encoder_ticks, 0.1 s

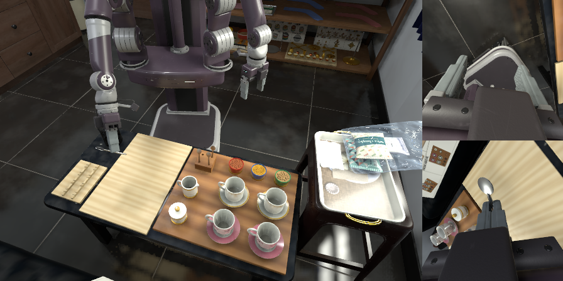R joints -3 1 57 86 47 5 10, 526 -146 184, 54 10 -83, -64 -59 -49, 5. L joints 40 3 2 145 0 30 0, 231 333 223, 0 0 -100, 65 -76 0, 78. Torso joints 365. Base. Camera 1073 222 822, -68 -5 -73, -6 100 -1
2009,2058,2691,3023,2583,2106,2156,5,2504,2085,2070,3699,2047,2384,2053,78,365,0,0,2048

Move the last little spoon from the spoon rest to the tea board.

1904,1931,2849,2994,2579,2020,2106,0,2505,2086,2070,3698,2050,2385,2050,78,365,0,0,2048
